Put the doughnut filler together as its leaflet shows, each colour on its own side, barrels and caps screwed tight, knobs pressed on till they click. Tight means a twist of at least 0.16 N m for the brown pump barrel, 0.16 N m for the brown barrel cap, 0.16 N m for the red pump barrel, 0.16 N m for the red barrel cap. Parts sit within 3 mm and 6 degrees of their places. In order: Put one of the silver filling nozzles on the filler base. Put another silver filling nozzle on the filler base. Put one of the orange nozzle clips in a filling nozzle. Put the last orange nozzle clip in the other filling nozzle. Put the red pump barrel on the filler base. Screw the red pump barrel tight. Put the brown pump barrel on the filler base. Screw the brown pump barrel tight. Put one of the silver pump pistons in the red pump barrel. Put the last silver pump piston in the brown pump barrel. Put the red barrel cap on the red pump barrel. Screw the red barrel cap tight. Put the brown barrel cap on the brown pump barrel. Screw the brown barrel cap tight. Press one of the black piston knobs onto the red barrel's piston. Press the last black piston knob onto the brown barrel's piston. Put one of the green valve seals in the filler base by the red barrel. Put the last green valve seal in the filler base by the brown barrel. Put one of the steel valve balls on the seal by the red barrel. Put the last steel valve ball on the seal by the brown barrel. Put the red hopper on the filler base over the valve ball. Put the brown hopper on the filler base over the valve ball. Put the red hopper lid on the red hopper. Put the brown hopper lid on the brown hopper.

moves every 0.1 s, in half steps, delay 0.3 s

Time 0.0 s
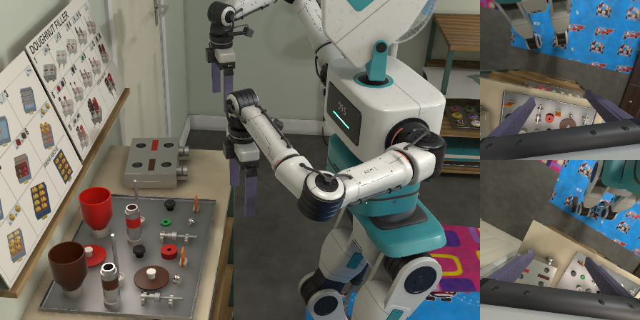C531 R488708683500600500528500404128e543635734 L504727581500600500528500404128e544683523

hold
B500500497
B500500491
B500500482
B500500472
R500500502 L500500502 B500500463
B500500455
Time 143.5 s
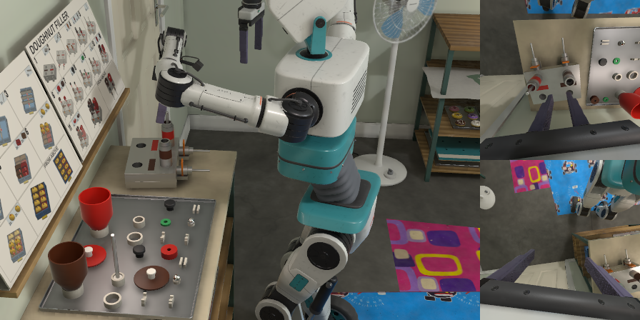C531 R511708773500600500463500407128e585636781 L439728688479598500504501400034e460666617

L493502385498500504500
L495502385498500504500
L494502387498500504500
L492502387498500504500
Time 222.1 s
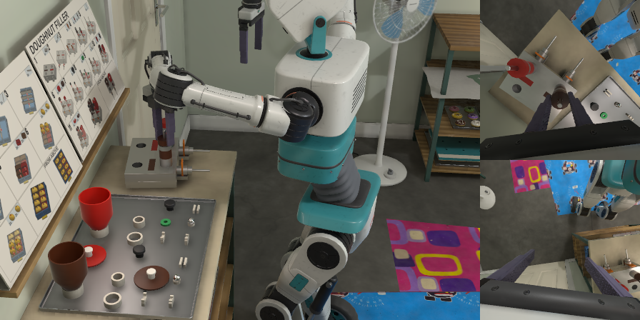C531 R511708773500600500463500407128e585635781 L443743683500600501568500427042e460664611

L498500502500602502500
L498500502500602500500
L498500502500602500500e498508500
L498500502500600502500
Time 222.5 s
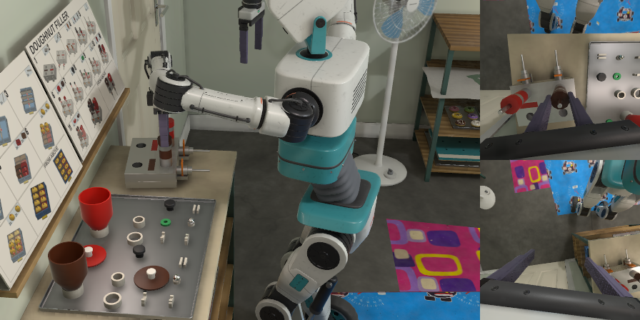C531 R511708773500600500463500407128e585636781 L443744683500600500496500400042e460667610

L500500502500600502500
L500500504502602500500e498508500
L500500504502602500500
L500500504502602502500
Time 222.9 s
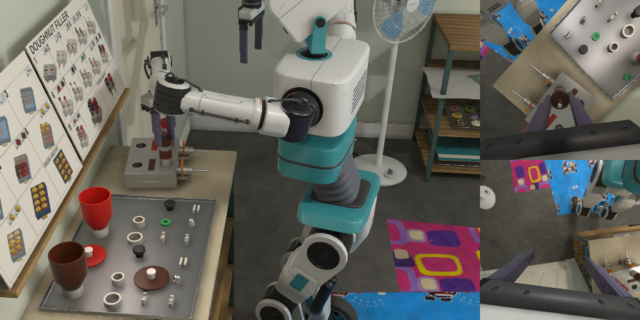C531 R511708773500600500463500407128e585635781 L443744683500600500427500432042e459669610

L500500504502602500500e500502498
L500500504502594500515
L502500504502558500514
L502500504502520500500
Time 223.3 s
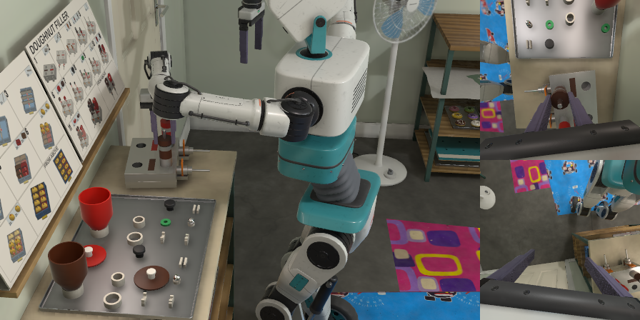C531 R511708773500600500463500407128e585635781 L443744683500600500400500503042e459672610

hold
hold
hold
L500500498500492500500
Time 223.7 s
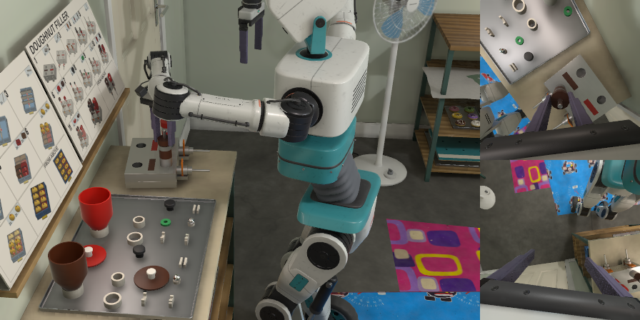C531 R511708773500600500463500407128e585635781 L443744683500600500412500547050e459672610

L500500500500456500500
L500500500500418500500
L500500500500402500500e502488502
L498500500500398500500
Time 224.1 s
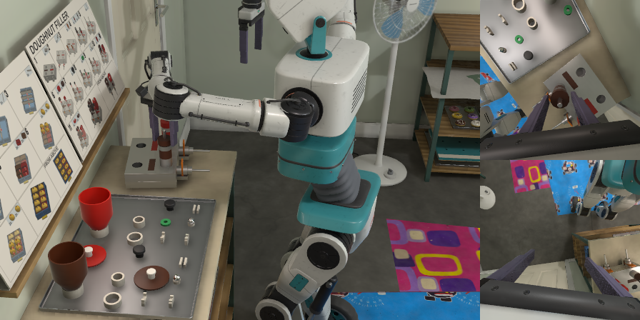C531 R511708773500600500463500407128e585635781 L443744683500600500411500545056e459672610

L500500500500398500500
L500500500500398500500e502490502
L500500500500398500500
L500500500500400498500
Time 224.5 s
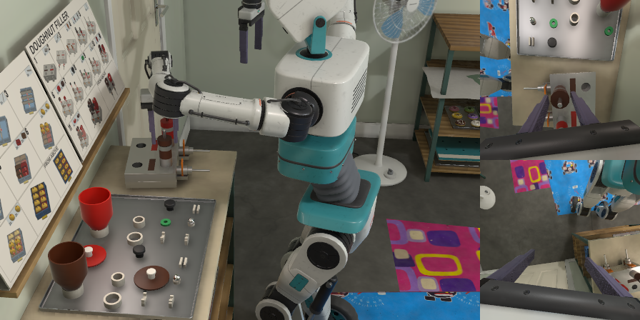C531 R511708773500600500463500407128e585635781 L443744683500600500406500467056e459670610

L500500500500400498500e504486502
L500500500500398500500
L502498500500398500500
L502500500500400500500
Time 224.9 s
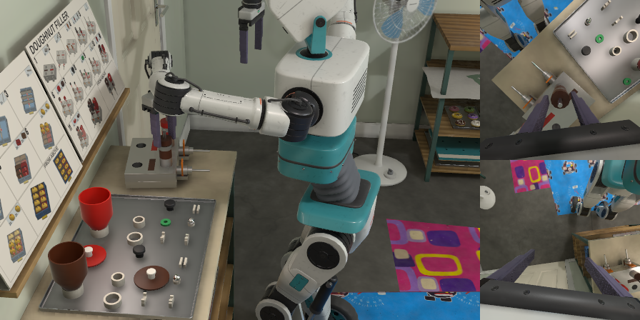C531 R511708773500600500463500407128e585635781 L443744683500600500448500415056e459669610

L500500500500400500500e504486502
L500500500500398500500
L500500500502398500500
L500500500502406500500e504484500
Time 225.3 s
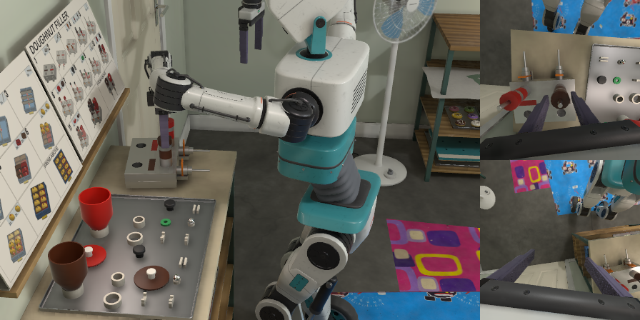C531 R511708773500600500463500407128e585636781 L443744683500600500532500405056e460665611

L498500500500442500500
hold
L500500500500498500500
L500500500500500500460
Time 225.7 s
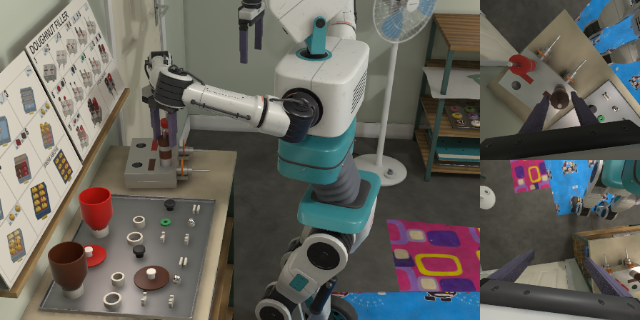C531 R511708773500600500463500407128e585636781 L443744683500600500584500446056e461663611

L500500500500500500460
L502500500500500500460
hold
hold
L500500500500502500460
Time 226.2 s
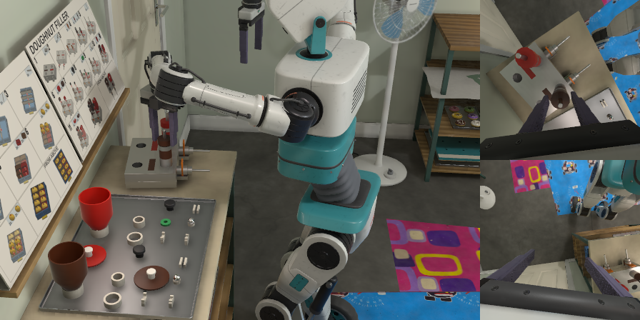C531 R511708773500600500463500407128e585635781 L443744683500600500589500454056e461663611

L500500500500502500490
L500500500500500500490
L500500500500500500490
hold
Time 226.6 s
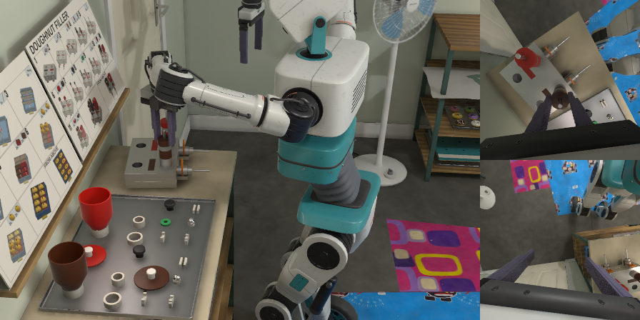C531 R511708773500600500463500407128e585635781 L443744683500600500588500453042e461663611

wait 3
L500500500500542500500
L500500500500586500500
L498500500500600500500
L498500500500602500500e498508498
L498500500500602500500
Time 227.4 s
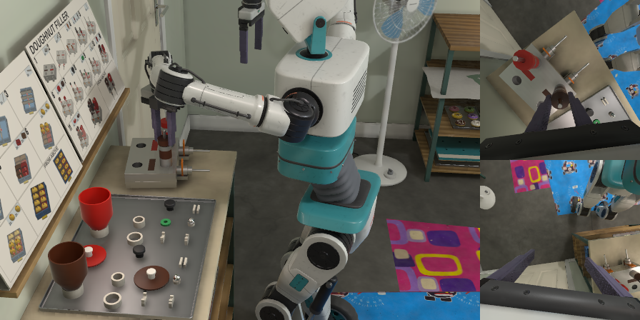C531 R511708773500600500463500407128e585636781 L443744683500600500581500442042e461664611

L498500500500602500500
L498500502500600500500e498508498
L498500502500600500500
L498500502500602500500
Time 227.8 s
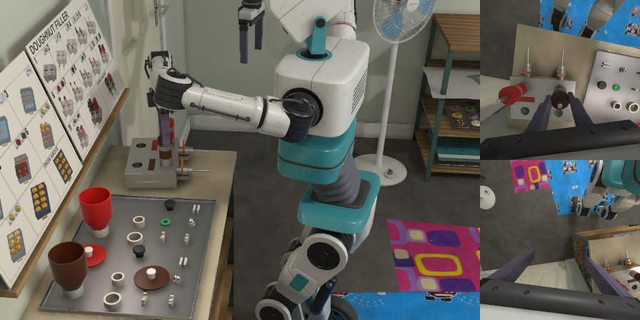C531 R511708773500600500463500407128e585636781 L443744683500600500516500401042e460666610

L498500502500602500500e498510500
L498500502500602500500
L500500504500602500500
L500500504500600500500e500504500
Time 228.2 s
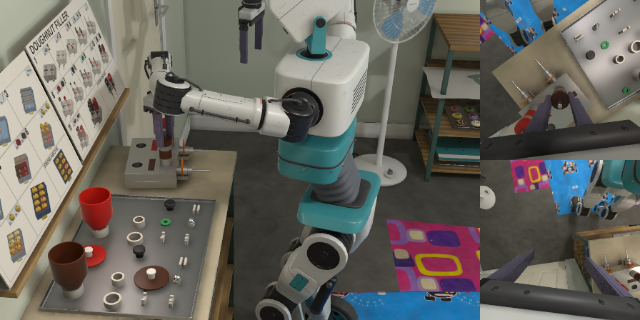C531 R511708773500600500463500407128e585635781 L443744683500600500442500419042e459669610

L500500504500600500500
L500500504500602500500
L500500504502596500515e498506502
L502500504502558500514
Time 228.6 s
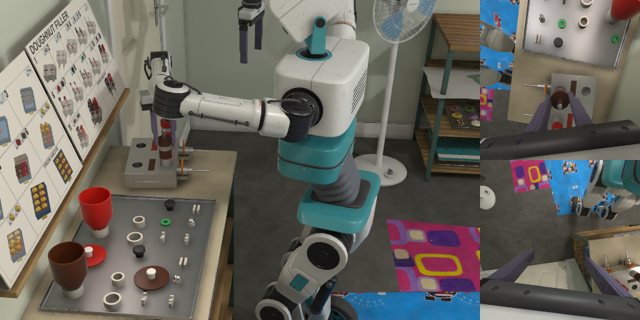C531 R511708773500600500463500407128e585636781 L443744683500600500401500483042e459671610

L502500504500520500500
hold
hold
hold
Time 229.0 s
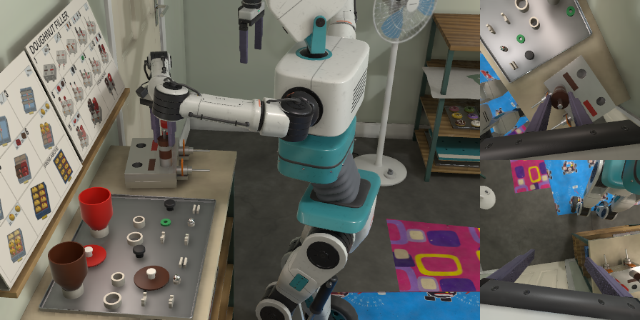C531 R511708773500600500463500407128e585635781 L443744683500600500411500545042e459672609

L500500500500492500500
L500500500500456500500
L500500500500418500500
L500500500500400500500e502490502
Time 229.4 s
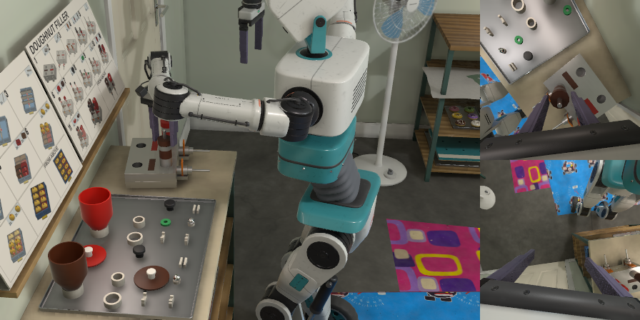C531 R511708773500600500463500407128e585635781 L443744683500600500411500546056e459672610

L500500500500398500500
L500498500500400500500
L500500500500400500500e502490502
L500500498500398500500
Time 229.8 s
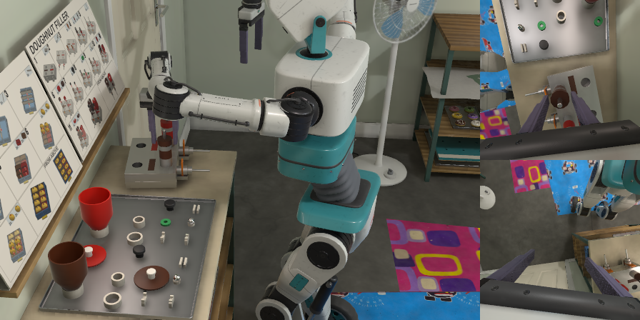C531 R511708773500600500463500407128e585635781 L443744683500600500400500496056e459671610

L500500500500398500500e504484500
L500500500500398500500
L500500500500398500500
L500500500500400500500
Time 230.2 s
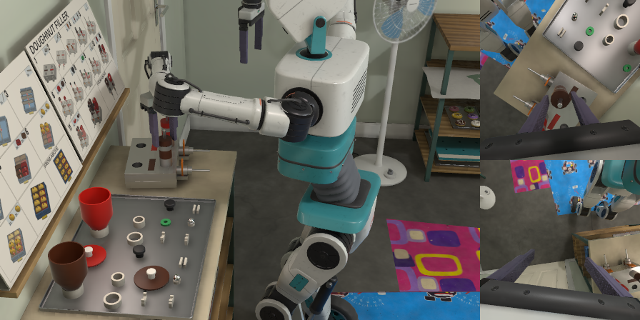C531 R511708773500600500463500407128e585635781 L443744683500600500432500427056e459670610

L500500500502400500500e502488500
L500500500502398500500
L500500500500398498500e504486502
L500500500500400498500
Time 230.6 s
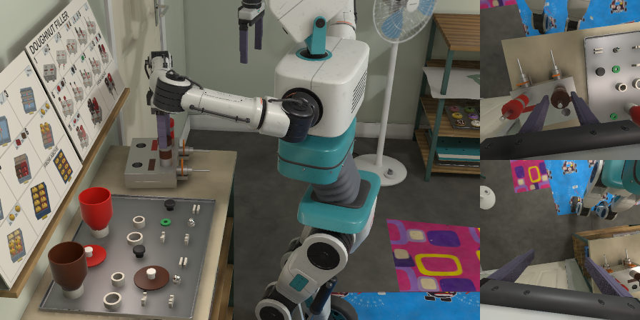C531 R511708773500600500463500407128e585636781 L443744683500600500504500400056e460667610

L500500500500406500500
L500500500500442500500
hold
L500500500500498500500
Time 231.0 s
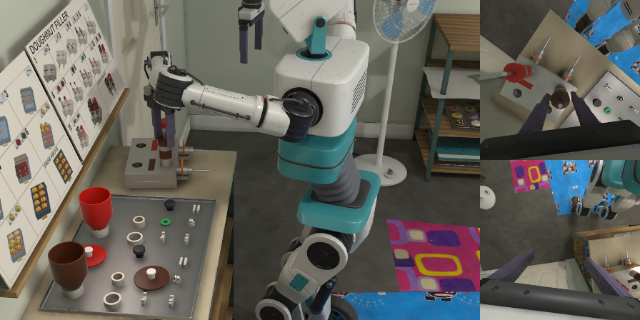C531 R511708773500600500463500407128e585635781 L443744683500600500573500432056e460664611

L500500500500500500460
L500500500500500500460
L500500500500500500460
hold
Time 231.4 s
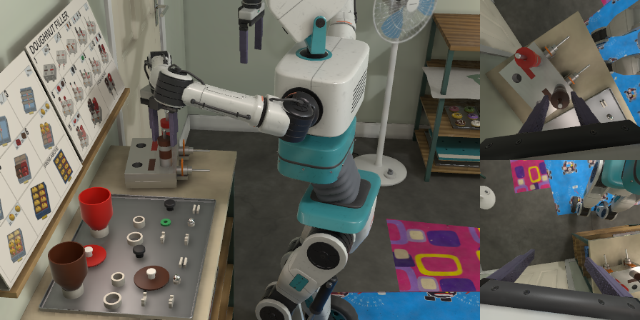C531 R511708773500600500463500407128e585635781 L443744683500600500589500453056e460664611

L500500500500500500460
L500500500500500500490
L500500500500500500490
L500500500500500500490
